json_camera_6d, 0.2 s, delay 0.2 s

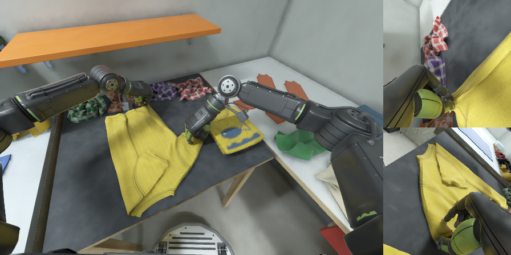R 20 47 553, -4 67 74, -91 28 -30, 17, tips 15 25 124, 15 70 126, 6 44 74, -10 40 66, -21 39 59. L -210 -107 665, -20 39 90, -82 44 -37, 0, tips 14 -40 125, 17 -52 126, 6 -45 63, -10 -43 56, -22 -42 51. Base. Camera 472, 0 -66 -75
{"right": {"position": [0.020, 0.047, 0.553], "rotation": [0.408, 0.691, -0.597, -0.912, 0.281, -0.298], "gripper": 0.017, "thumb": [0.015, 0.025, 0.124], "index": [0.015, 0.070, 0.126], "middle": [0.006, 0.044, 0.074], "ring": [-0.010, 0.040, 0.066], "little": [-0.021, 0.039, 0.059]}, "left": {"position": [-0.210, -0.107, 0.665], "rotation": [0.538, 0.810, -0.232, -0.819, 0.437, -0.371], "gripper": 0.000, "thumb": [0.014, -0.040, 0.125], "index": [0.017, -0.052, 0.126], "middle": [0.006, -0.045, 0.063], "ring": [-0.010, -0.043, 0.056], "little": [-0.022, -0.042, 0.051]}, "base": [0.000, 0.000, 0.000]}

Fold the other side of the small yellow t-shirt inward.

{"right": {"position": [0.020, 0.053, 0.560], "rotation": [0.418, 0.688, -0.594, -0.908, 0.290, -0.302], "gripper": 0.016, "thumb": [0.015, 0.026, 0.124], "index": [0.016, 0.069, 0.126], "middle": [0.006, 0.044, 0.074], "ring": [-0.010, 0.041, 0.065], "little": [-0.021, 0.039, 0.060]}, "left": {"position": [-0.210, -0.107, 0.665], "rotation": [0.538, 0.810, -0.232, -0.819, 0.437, -0.371], "gripper": 0.000, "thumb": [0.020, -0.079, 0.104], "index": [0.025, -0.014, 0.102], "middle": [0.006, -0.044, 0.063], "ring": [-0.010, -0.044, 0.055], "little": [-0.022, -0.042, 0.051]}, "base": [0.000, 0.000, 0.000]}
